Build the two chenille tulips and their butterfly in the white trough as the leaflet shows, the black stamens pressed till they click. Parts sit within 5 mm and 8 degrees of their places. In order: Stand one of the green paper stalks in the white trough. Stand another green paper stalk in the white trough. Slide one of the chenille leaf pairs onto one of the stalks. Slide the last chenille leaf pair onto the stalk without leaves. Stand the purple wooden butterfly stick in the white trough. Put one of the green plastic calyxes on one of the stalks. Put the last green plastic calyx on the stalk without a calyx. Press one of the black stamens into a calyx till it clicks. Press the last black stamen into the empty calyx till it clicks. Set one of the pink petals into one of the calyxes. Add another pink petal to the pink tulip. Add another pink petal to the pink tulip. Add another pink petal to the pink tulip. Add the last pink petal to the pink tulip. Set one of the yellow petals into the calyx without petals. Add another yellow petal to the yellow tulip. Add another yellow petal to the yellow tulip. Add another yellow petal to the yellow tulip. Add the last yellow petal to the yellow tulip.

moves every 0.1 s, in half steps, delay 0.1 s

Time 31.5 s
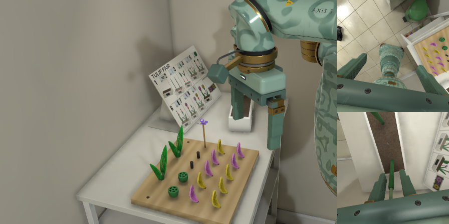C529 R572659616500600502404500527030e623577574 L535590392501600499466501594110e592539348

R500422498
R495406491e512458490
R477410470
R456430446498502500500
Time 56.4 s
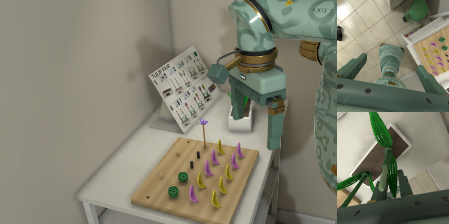C529 R579665608501600500576500566022e637593569 L535590392501600500466501594110e592538348

R500530500500500500500e496524497
R500514498
hold
hold
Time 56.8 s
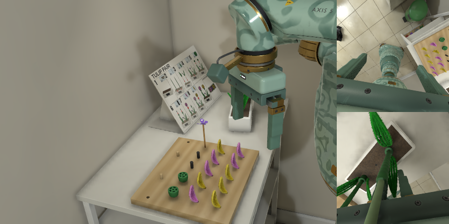C529 R579671608500600499575500566022e636597569 L535590392501600500466501594110e592539349

hold
R500498500500500500517
hold
hold
hold
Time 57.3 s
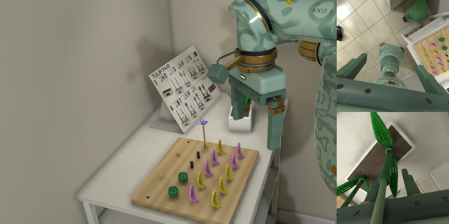C529 R579671608500600499575500566039e636597569 L535590392501600500466501594110e592539348

hold
hold
R502478498
R501452494500498500500
R502428478500490500500
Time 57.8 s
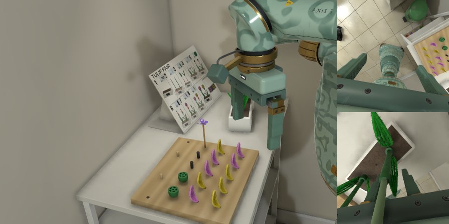C529 R579669608500600499575500566039e636596569 L535590392501600499466501594110e592539348

R503418458498480500500e532454489
R501428431498468500500e537458484
R499446411498456500512e536464482
R491462399498446500500e525456486
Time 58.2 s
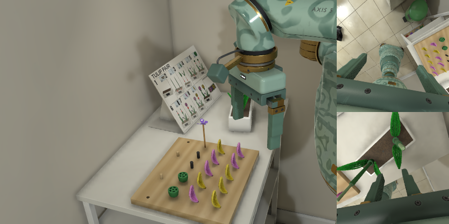C529 R579653599500600500565500576039e642587567 L535590392501600499466501594110e592538348

R481474395500442500500e507434493
R473486394498438500500e489442502
R463494396496432499500e474470512
R448500402498430500500e451490524
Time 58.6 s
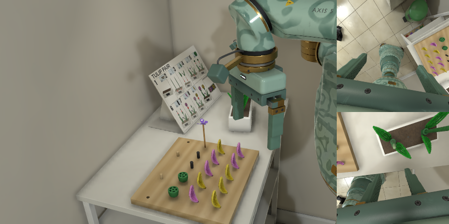C529 R576647576501600500527499596051e644575565 L535590392501600499466501594110e592539349

R436508408498428502500e434500531
R423512418498428502500e409506537
R413516428498430500500e388510538
R405522439498432500500e377516530
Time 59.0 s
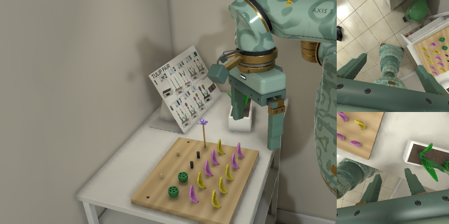C529 R563648556501600500474500597051e630574572 L535590392501600499466501594110e592539349

R401524451498436502500e377520518
R399526463500440502500e379522506
R399528471500444502500e385522497
R402532479498448502500e398528491
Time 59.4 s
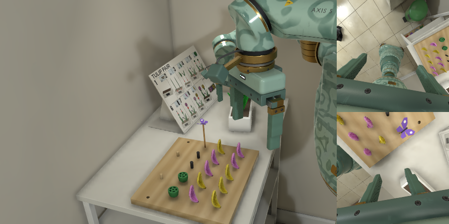C529 R541653546501600500431501573051e602578576 L535590392501600499466501594110e592539349

R411534487500456502500
R438532494500470502500
R466524498500484502500
R486514502
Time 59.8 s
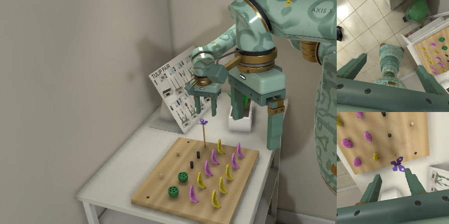C529 R523661542501600500412501547051e583583573 L535590392501600499466501594110e592538348

R498504502502498500500
hold
hold
R498516500498500500500
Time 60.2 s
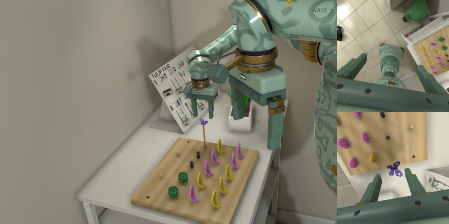C529 R521663542501600500410501544051e581583573 L535590392501600500466501594110e592538348

R498532502
R498542502498500500500
R500544500
R500534500
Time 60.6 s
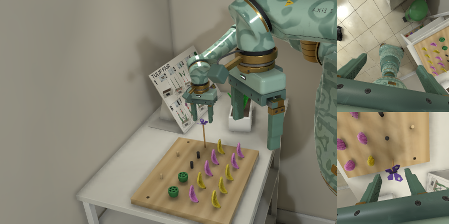C529 R521669542502600499410502544051e578584572 L535590392501600500466501594110e592538348

R500520500
R502510500
hold
hold
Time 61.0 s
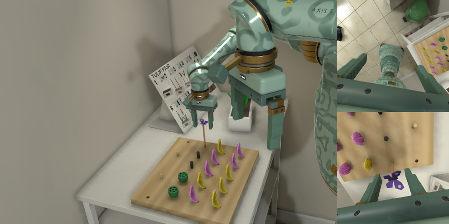C529 R521674542501600499410502544051e576585571 L535590392501600500466501594110e592538348

R500498498498500500477
hold
hold
hold
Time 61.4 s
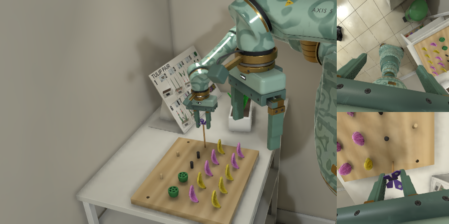C529 R521674542502600498410503544031e577585571 L535590392501600500466501594110e592538348

hold
R500498500502500502497
hold
R500500502500500500500
hold
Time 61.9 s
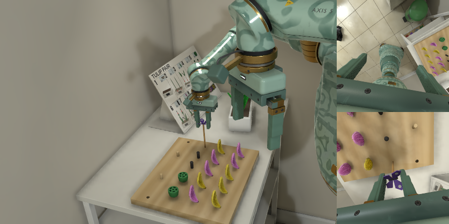C529 R521674542501600498410502544031e577585571 L535590392501600500466501594110e592538348

R500500500
R500496500
R500478500
R500458502
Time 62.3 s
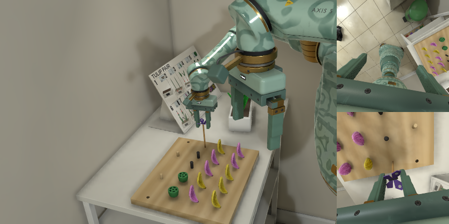C529 R521674542502600498410502544031e577585571 L535590392501600500466501594110e592538348

R500440512
R497432528
R495438554500498500500
R493452580500496500500
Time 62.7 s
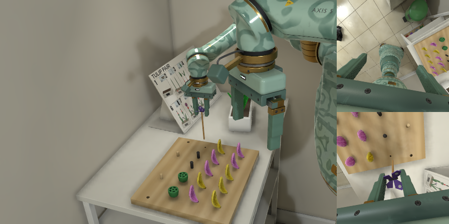C529 R520661547501600498410501544031e581583573 L535590392501600500466501594110e592538348

R496464595500496500500
R504472598500494498500e523498506
R512476597500494498500
R522480597500494500500
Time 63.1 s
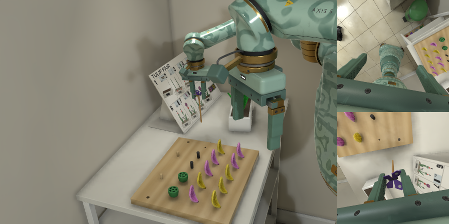C529 R520653568501600498408502540031e587581574 L535590392501600500466501594110e592539348

R537484595502494500500
R548486589502494500500
R562490579502494500500
R573494571502494500500e558488504
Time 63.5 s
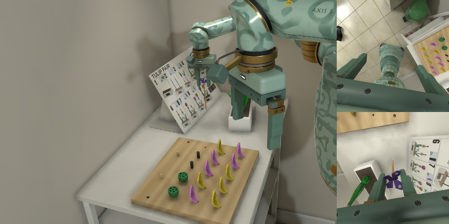C529 R528650588501600499407501536031e595578576 L535590392501600500466501594110e592539348

R585498559502494500500e569490501
R591500548502494500500e571488498
R595504536500494500500e572486494
R597508526500494500500e575490490
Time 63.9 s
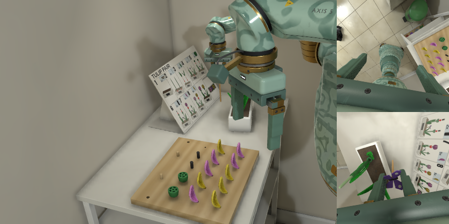C529 R547650600501600500405500531031e609576576 L535590392501600500466501594110e592539348

R592512520500496500500e571496488
R581516514500496500500
R554518507
R530516501
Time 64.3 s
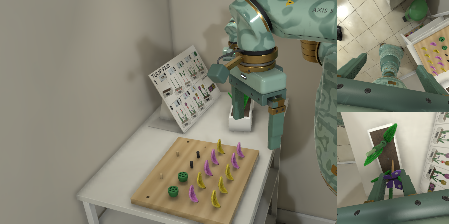C529 R565653604500600501404500528031e624574573 L535590392501600500466501594110e592539348

R514510500500500498500
R508504501
R504502501
hold
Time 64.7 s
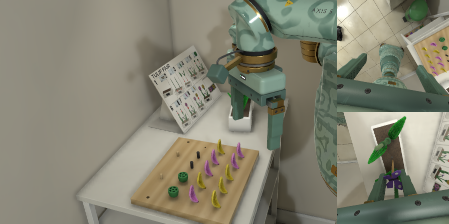C529 R568655604501600501404500528031e627574573 L535590392501600500466501594110e592539348

hold
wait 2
R500500498
R499502496500498500500
R497504493
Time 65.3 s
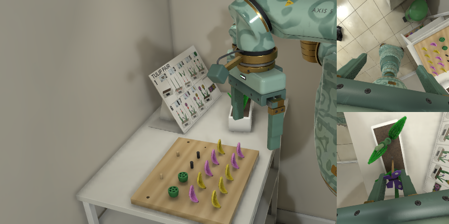C529 R568655604501600501404501528031e627574573 L535590392501600499466501594110e592539348

R497506491
R497506491
R497504493500498500500
R499504496
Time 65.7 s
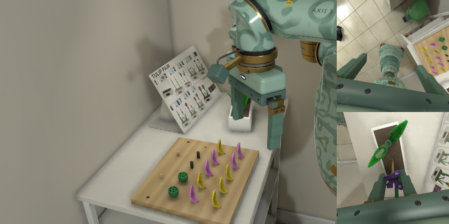C529 R568657602501600501404501527031e627575573 L535590392501600500466501594110e592539348

R500506498
R502508500
R502508502
R502508502
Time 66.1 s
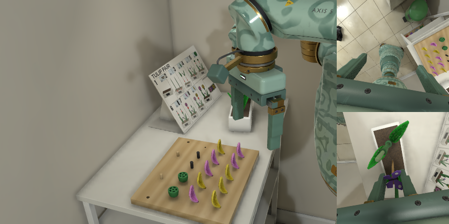C529 R568658602501600501403501526031e626575573 L535590392501600500466501594110e592539348

R500510500
R500510498
R500510498
R500510500
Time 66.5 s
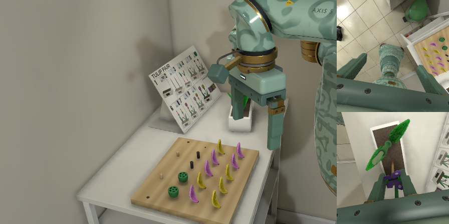C529 R568660602501600500403501526031e626576573 L535590392501600500466501594110e592539348

R500508500
R502508500
R502510500500500502500
R502510500
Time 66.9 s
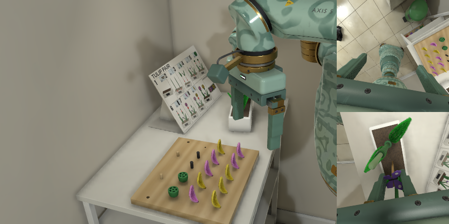C529 R568663602501600500403500526031e625577573 L535590392501600500466501594110e592539348

R502510500e502512500
R500510500
R500510500
R500508500
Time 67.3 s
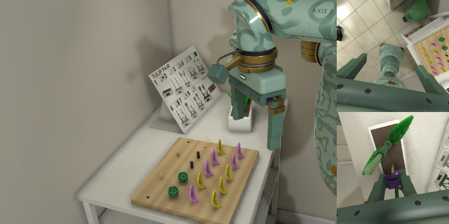C529 R568665602500600500404500526031e626579573 L535590392501600500466501594110e592539348

R500508500
R500510500
R502510500
R502512500
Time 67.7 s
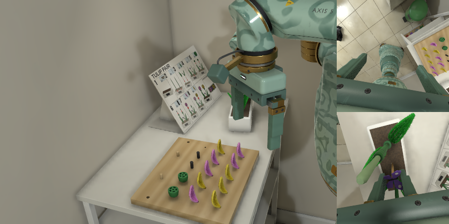C529 R568667602500600500404500526031e625580574 L535590392501600500466501594110e592539349

R500512500
R500510500
R500510500
R500508500
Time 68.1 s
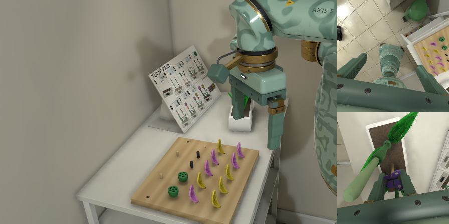C529 R568670602500600500403500526031e625581574 L535590392501600500466501594110e592539349

hold
hold
hold
R500500500500500502519
hold
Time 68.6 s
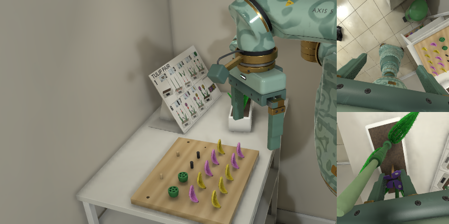C529 R568670602500600500404500526031e624581574 L535590392501600500466501594110e592539349

hold
hold
hold
hold
hold
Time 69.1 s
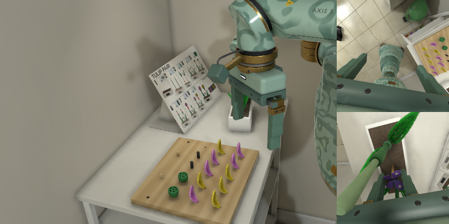C529 R568670602499600500403499526048e625582574 L535590392501600500466501594110e592539349

hold
hold
hold
R500478500
R500452500e515480494
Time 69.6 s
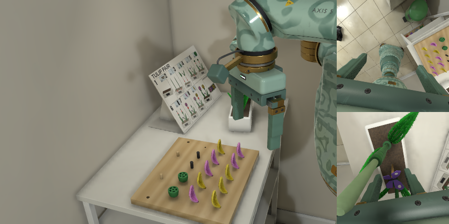C529 R568670602499600500404499526050e625582574 L535590392501600499466501594110e592539349

R501424494e517468493
R500404488e520452489
R493398470e516450489
R486406451498502500500e514458488
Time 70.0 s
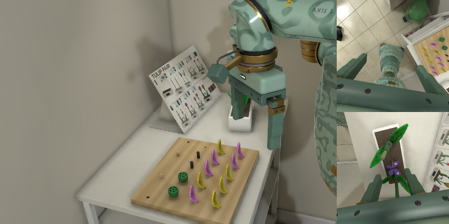C529 R568652600499600501403499526050e628574572 L535590392501600499466501594110e592539349

R479424432498504500500
R474442416
R467460405500504500500
R462476398e483498505
